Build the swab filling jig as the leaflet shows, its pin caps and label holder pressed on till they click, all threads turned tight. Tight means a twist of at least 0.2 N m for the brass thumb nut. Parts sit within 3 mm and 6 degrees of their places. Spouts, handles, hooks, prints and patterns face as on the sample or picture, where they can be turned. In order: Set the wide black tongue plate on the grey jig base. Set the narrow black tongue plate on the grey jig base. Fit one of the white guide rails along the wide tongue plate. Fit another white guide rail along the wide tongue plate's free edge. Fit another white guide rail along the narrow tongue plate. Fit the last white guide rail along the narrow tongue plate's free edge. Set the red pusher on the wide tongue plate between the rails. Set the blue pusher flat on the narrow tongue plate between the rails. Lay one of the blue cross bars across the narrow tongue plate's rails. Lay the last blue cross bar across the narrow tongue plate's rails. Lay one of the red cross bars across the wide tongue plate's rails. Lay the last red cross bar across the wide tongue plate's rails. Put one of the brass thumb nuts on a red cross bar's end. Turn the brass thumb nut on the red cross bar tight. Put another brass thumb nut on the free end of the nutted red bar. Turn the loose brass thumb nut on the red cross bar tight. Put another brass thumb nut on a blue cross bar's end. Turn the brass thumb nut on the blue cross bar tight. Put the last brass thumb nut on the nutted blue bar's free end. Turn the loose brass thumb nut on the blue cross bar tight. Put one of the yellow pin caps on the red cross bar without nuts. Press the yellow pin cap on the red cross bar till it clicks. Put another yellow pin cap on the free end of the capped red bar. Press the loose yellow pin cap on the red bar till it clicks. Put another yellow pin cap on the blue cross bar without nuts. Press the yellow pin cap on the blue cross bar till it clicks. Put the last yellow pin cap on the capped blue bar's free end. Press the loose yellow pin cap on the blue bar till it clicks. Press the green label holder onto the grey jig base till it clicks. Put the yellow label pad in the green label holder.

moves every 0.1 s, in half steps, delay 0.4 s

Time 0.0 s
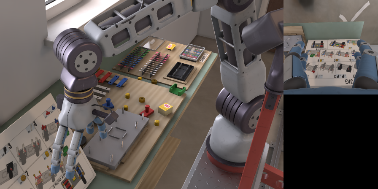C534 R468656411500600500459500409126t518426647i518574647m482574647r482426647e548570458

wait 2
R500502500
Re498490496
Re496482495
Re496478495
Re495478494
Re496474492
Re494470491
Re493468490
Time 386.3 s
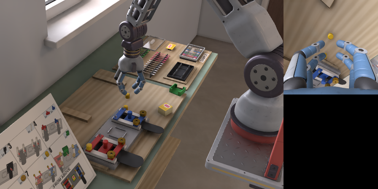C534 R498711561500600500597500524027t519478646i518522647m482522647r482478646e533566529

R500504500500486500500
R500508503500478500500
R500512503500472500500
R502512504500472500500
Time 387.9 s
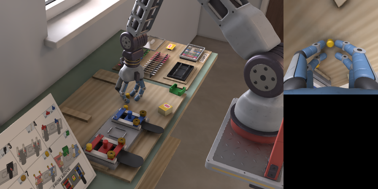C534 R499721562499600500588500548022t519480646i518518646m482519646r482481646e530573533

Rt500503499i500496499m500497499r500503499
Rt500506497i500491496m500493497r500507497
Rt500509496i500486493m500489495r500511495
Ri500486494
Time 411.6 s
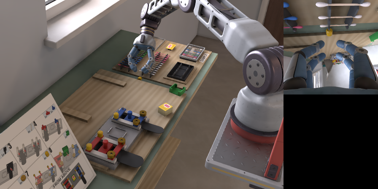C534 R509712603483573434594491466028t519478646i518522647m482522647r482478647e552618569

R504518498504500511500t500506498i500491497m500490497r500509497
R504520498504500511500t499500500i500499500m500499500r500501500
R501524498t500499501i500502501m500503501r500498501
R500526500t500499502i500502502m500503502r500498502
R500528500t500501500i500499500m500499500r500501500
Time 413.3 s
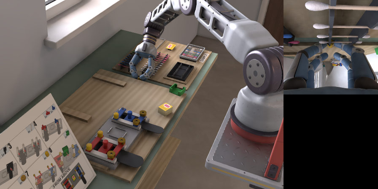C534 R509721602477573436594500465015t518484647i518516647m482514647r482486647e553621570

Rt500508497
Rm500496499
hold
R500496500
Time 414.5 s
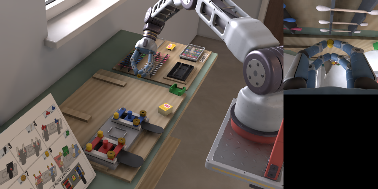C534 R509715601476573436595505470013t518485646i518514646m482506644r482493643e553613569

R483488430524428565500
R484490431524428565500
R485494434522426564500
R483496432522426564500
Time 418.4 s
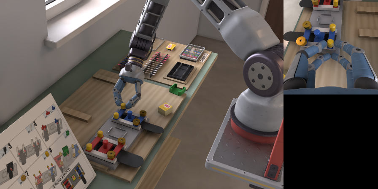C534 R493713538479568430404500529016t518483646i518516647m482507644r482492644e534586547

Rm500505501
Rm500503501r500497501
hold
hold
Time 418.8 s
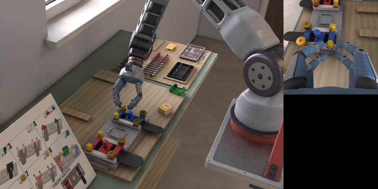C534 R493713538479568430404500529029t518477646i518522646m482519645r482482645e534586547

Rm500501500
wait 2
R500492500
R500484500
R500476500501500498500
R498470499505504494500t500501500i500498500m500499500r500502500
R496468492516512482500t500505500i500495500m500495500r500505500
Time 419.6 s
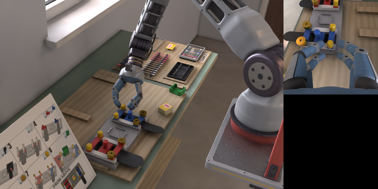C534 R493713538479568430404500529029t518477646i518523647m482523646r482477646e534586547

R492472487526520472500
R490480483532526467500t500505500i500495500m500495500r500505500
R489486484534530468500t500505500i500495500m500495500r500505500
R490490483537532470500t500505500i500495500m500495500r500505500
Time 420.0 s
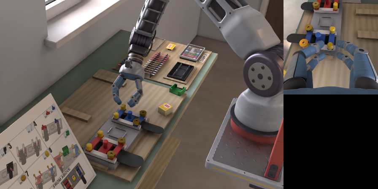C534 R493709538480570431405502530029t518477646i518523647m482523646r482478647e535582545

R490492483538532473500t500505500i500495500m500495500r500505500
R490496483536532475500t500505500i500495500m500495500r500505500
R489500484537534478500t500505500i500495500m500495500r500505500
R489502484539534482500t500505500i500495500m500495500r500505500
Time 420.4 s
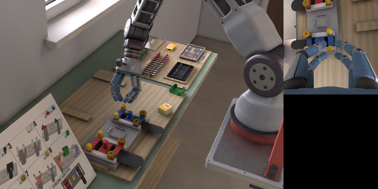C534 R492705535486586450413513548017t518484646i518517647m482517647r482484647e534569533

R491502486535532486500t500505500i500495500m500495500r500505500
R492506487528526493500t500504500i500495500m500495500r500505500
R494508491519518494500t500502499i500497499m500497499r500503499
R496508495510510497500t500506497i500491496m500492496r500508496
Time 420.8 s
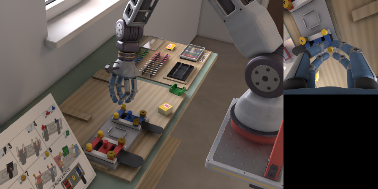C534 R490704533495597477429512570004t518490646i518511647m482511647r482489647e531561519

Rt500505498i500493497m500494497r500506497
hold
Rt500504499
hold
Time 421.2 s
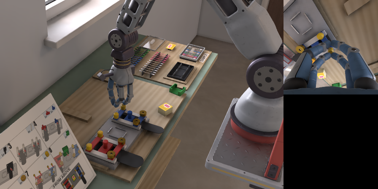C534 R488705531499600498444501583000t518494647i518507647m482507647r482493647e528559510

R500504500
R500508500t500503498m500495498
R500510500r500505498
R500510500i500494497
R500512500m500496498
R500516500r500504498
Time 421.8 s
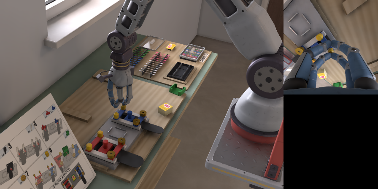C534 R488706531500600499445500584000t518495647i518507647m482506646r482494646e527559510

R501520498500500500500i500495498
R501524498r500504499
R503528500
R503530500t500503499i500495498
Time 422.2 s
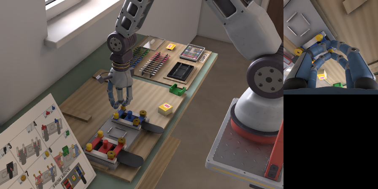C534 R488707531500600500445500584000t518494646i518506647m482507646r482494646e526560510

R503534500
R503538500i500496498m500496500
hold
Rt500502498
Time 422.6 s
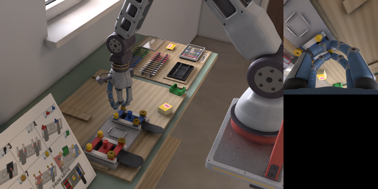C534 R488708531500600501445500584000t518494646i518507647m482507645r482494644e526560510

hold
hold
R504518498
R506500499
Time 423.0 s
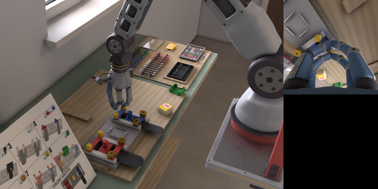C534 R488708531501600501445499584000t518494647i518507647m482506644r482493643e525561510

R510486503
R519474512499498502500m500497500r500504500
R534470528499492502500t500493501i500506501m500505501r500495501
R552476544499488502500t500477502i500522502m500522502r500478502
R570484560500486500500t500468501i500533501m500532501r500467501
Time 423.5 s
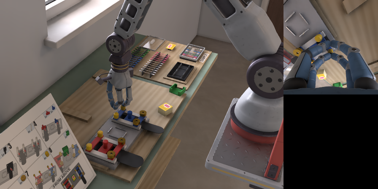C534 R488708531501600501445500584000t518494646i518506646m482506645r482494645e526560510

R578490566500486500500t500474500i500528500m500528500r500471500
R583494570500484500500r500483499
R583496570500484500500t500496499m500506499
R583500570501484498500i500502499r500498499
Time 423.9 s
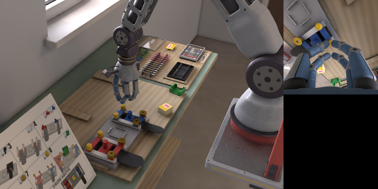C534 R495703536500600500441500581012t518485647i518513647m482513647r482488647e532556512

R583504570501484498500
R583506570501484498500
R583508570501484498500t500501500i500499500r500501500
R583512570501484498500
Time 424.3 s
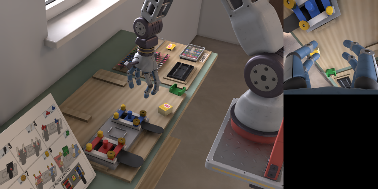C534 R512701550499600499433500574064t518460647i518540647m482540647r482460647e543553521

R581518568500484500500
R575524564500486500500
R565528556501488498500
R546532539501492498500
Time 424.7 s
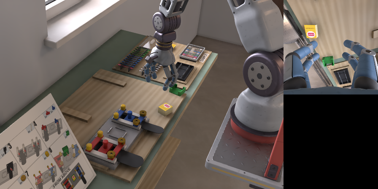C534 R529702565500600500425500566064t518460646i518540647m482540647r482460646e553554531

R529532524501494498500
R513522510
hold
hold
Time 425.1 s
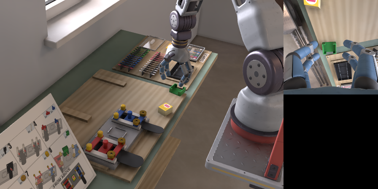C534 R545707578500600499418500558063t518460646i518539647m482540647r482461646e562558541

hold
R498510499500502500500
R497522500
R497530500500502500500
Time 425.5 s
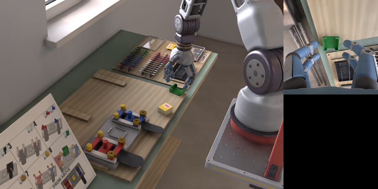C534 R549711581500600500417500556063t518460646i518539647m482540647r482461647e563561546

R499530502t500502500i500498500m500498500r500502500
R500530500
R500526500t500505499i500492499m500492499r500508499
R501518498t500502500i500498500m500497500r500502500
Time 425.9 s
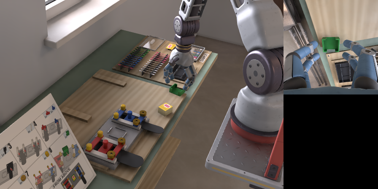C534 R548713581500600500417500556063t518460646i518539647m482540647r482461647e563563547

Rt500504500i500495500m500495500r500505500
Rt500500501i500502500m500501500r500498500
Rt500501500i500499500m500499500r500501500
Rt500504500i500497500m500496500r500503500
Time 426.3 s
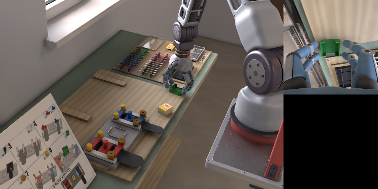C534 R548719581500600500418500557057t518463646i518537647m482537647r482464646e561567550

Rt500503500i500495500r500505500
Rt500507499i500490498m500490498r500510498
Rt500510498i500484497m500484497r500515497
Rr500515497
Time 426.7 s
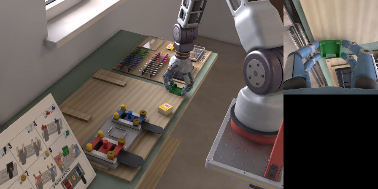C534 R548720581500600500418500557053t518465647i518535647m482534647r482465646e561568551

Ri500486497m500485497
Rm500486497
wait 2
R500482500
R500462500
R500440500
R495432496
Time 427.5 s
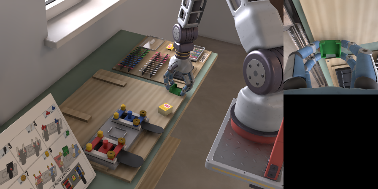C534 R548720581500600500418500557048t518467647i518531646m482532647r482468646e561568551

R484432481
R469444462500498500500
R454456438500496500500
R440464423500494500500
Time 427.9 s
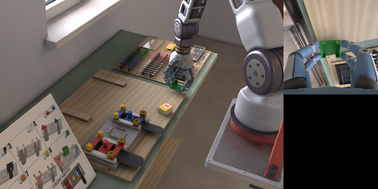C534 R548713581500600500418500557048t518467647i518531646m482532647r482468646e563563547

R435474414499494502500
R432482411499494502500
R432488411498494499500
R430492410498494499500
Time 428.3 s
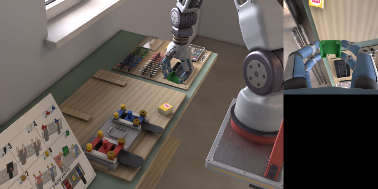C534 R542701573500600500417500556048t518467647i518531646m482532647r482468646e562553536

R430496410499494502500
R430500410499494502500
R432504411499494502500
R432506411499494502500
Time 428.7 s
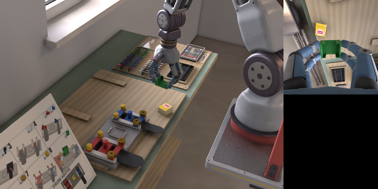C534 R528697555500600500415500552048t518467647i518531646m482532647r482468646e554548523

R432510411499494502500
R430516413500494500500
R430522413500494500500
R434528415
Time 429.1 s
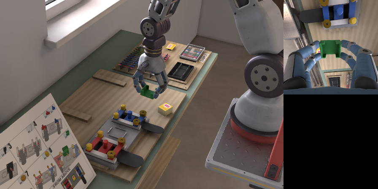C534 R514696537500600500412500548048t518467647i518531646m482532647r482468646e544547512

R440536423497496500500
R449544434497496500500
R465544456499496502500
R482540477
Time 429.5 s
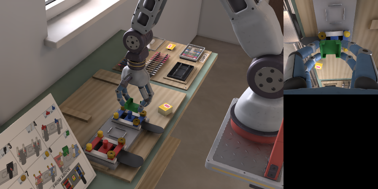C534 R499700518500600501410500544048t518467647i518531646m482532647r482468646e534550501

R493524492
hold
hold
hold
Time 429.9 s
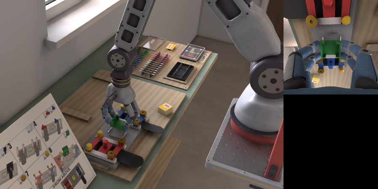C534 R489708505501600500409501542048t518467647i518531646m482532647r482468646e523557494

R499504502491500496500
R497508500482500494500
R497510500484500495500
R500508500
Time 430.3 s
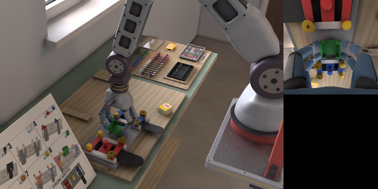C534 R488711504500600500409500542048t518467647i518531646m482532647r482468646e520559494

R498508499
R499504502
R498502506
R497500508
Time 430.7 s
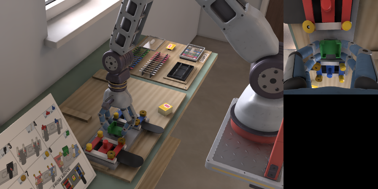C534 R488712503503600491409506542048t518467647i518531646m482532647r482468646e519562498

R499502504506500502500
R500502500510500503500
R500502497514500505500
R500502497514500505500
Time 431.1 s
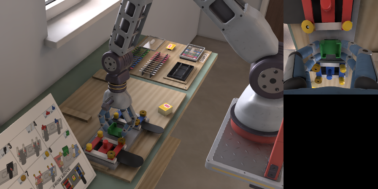C534 R487713504503599490409507541048t518467647i518531646m482532647r482468646e519563498

R500502497
hold
R500502500
R500502497
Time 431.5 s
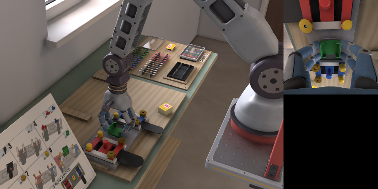C534 R487714504502600496409503542048t518467647i518531646m482531647r482467646e518562496

hold
hold
hold
R500502500t500516496i500480495m500479494r500523494
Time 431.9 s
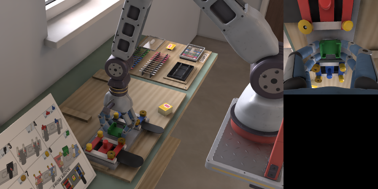C534 R488714504500600500409500542048t518467647i518531646m482531647r482467646e518562495

R500504500t500518495i500476493m500475492r500527492
R500506500t500518495i500475493
R500508500t500518495i500475492
R500510500
R500514500
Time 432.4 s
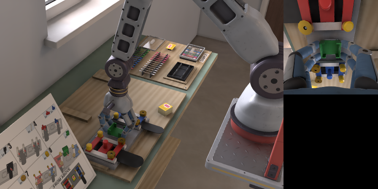C534 R488714503500600500409500542047t518468646i518531646m482531646r482468646e518562495

R500520500
R500524500
R500526500
R500530500
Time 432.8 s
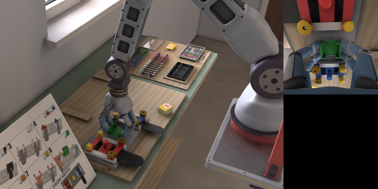C534 R488715503500600500409500542047t518468646i518531646m482531646r482468646e517563495

R501532498
R501534498
R501534498
hold
